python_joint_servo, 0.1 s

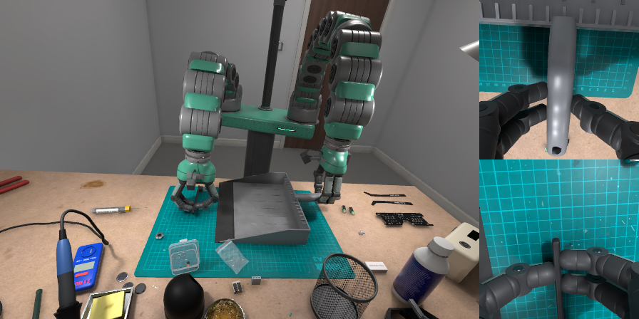R joints 3 27 -10 1 -1 30 91, 850 -67 811, 11 -5 -99, 27 -96 8, 1, tips 0 -10 129, 12 7 130, -12 7 130. L joints -4 18 6 14 -8 24 12, 737 259 857, 0 0 -100, -96 -27 0, 16, tips 0 17 145, 12 -16 147, -12 -16 147. Camera 1266 128 1214, -86 -17 -48, -23 97 7
right.servo_j([0.045, 0.465, -0.173, 0.023, -0.023, 0.517, 1.596])
right.gripper.move(0.001)
right.move_thumb(0.000, -0.010, 0.129)
right.move_index(0.012, 0.007, 0.130)
right.move_middle(-0.012, 0.007, 0.130)
left.servo_j([-0.073, 0.307, 0.109, 0.238, -0.134, 0.419, 0.216])
left.gripper.move(0.016)
left.move_thumb(0.000, 0.017, 0.145)
left.move_index(0.012, -0.016, 0.147)
left.move_middle(-0.012, -0.016, 0.147)

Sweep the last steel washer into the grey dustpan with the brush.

right.servo_j([0.032, 0.463, -0.177, 0.026, -0.021, 0.515, 1.618])
right.gripper.move(0.000)
right.move_thumb(0.000, 0.005, 0.118)
right.move_index(0.012, -0.005, 0.123)
right.move_middle(-0.012, -0.005, 0.122)
left.servo_j([-0.073, 0.308, 0.109, 0.237, -0.134, 0.420, 0.215])
left.gripper.move(0.001)
left.move_thumb(0.000, -0.010, 0.130)
left.move_index(0.012, 0.007, 0.137)
left.move_middle(-0.012, 0.007, 0.137)
